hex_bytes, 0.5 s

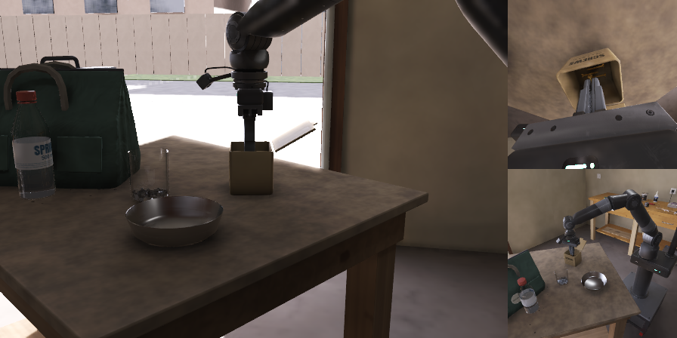R -9 214 969, 0 100 0, -3 0 100, 3. Camera 298, 0 26 97, 100 0 0

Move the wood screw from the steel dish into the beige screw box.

7FD805A83800800800FFF
